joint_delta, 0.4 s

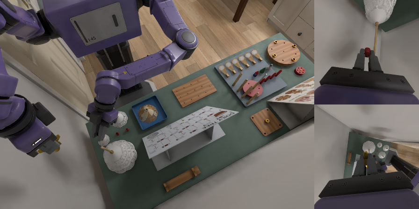R joints 143 -2 15 42 23 -122 -66, 601 -205 588, 9 -18 -98, -89 -47 0, 10. L joints 78 10 104 92 -102 -74 52, 537 -163 347, 44 -55 -71, 78 63 0, 16. Torso joints 816. Camera 768 14 973, -38 10 -92, 39 92 -6

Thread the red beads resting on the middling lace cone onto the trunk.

R500499500498501498502490 L534444498390495503513484
